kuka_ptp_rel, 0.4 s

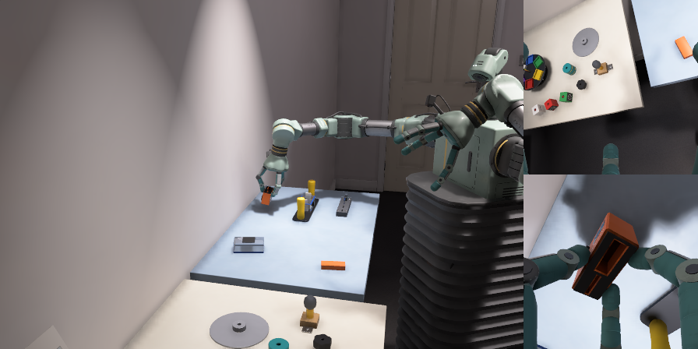R joints 82 58 -80 79 -135 102 14, 577 -463 882, 19 -9 -98, -89 40 -21, 37, tips 0 -29 146, 21 13 146, -22 13 146. L joints 100 64 -45 140 -129 117 -72, 412 246 1177, 74 -23 -63, -31 -95 -2, 142, tips 0 82 147, 71 -41 147, -71 -41 147. Torso joints 305. Base. Camera 1034 1256 1483, -23 -93 -29, -97 24 -1

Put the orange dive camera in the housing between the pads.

R: PTP_REL {A1 0.23, A2 3.97, A3 -1.56, A4 9.22, A5 -2.43, A6 -3.92, A7 -7.62}
R: GRIP(21.7)
